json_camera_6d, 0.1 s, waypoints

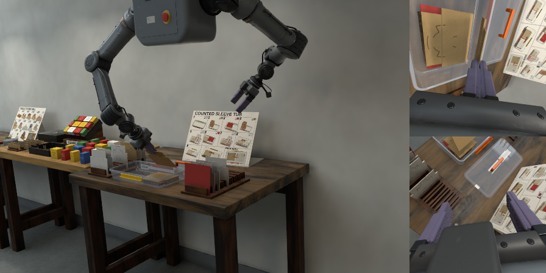R 150 -147 2061, -61 73 29, -17 -48 86, 94. L -243 67 2048, 48 60 64, 44 -79 42, 0. Base. Camera 1398, -6 -98 -19
{"right": {"position": [0.150, -0.147, 2.061], "rotation": [-0.770, -0.479, -0.421, -0.170, -0.482, 0.860], "gripper": 0.094}, "left": {"position": [-0.243, 0.067, 2.048], "rotation": [-0.763, -0.076, 0.642, 0.436, -0.793, 0.425], "gripper": 0.000}, "base": [0.000, 0.000, 0.000]}

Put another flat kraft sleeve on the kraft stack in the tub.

{"right": {"position": [0.150, -0.148, 2.061], "rotation": [-0.770, -0.479, -0.421, -0.170, -0.482, 0.860], "gripper": 0.094}, "left": {"position": [-0.241, 0.085, 2.051], "rotation": [-0.762, -0.078, 0.643, 0.438, -0.793, 0.423], "gripper": 0.000}, "base": [0.000, 0.000, 0.000]}
